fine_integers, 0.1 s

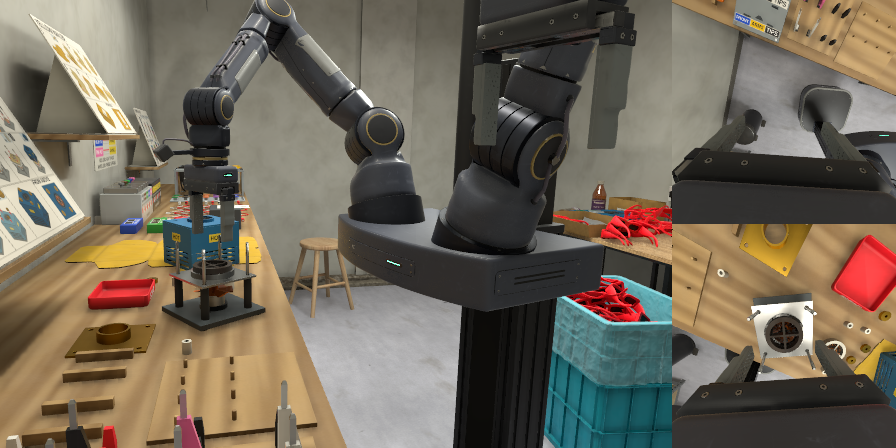R 427 -171 160, 0 0 -100, 31 -95 0, 88. L 299 439 343, 0 0 -100, 0 -100 0, 110. Base. Camera 654 744 337, -46 -87 -17, -88 47 2
42743,-17103,16028,-31003,-4887,-51,8827,29904,43875,34304,31414,5,-28,11000,0,0,0

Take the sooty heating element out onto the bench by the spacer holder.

42717,-17099,14522,-31003,-4886,-47,8827,29894,43870,34312,31418,4,-12,11000,0,2,3
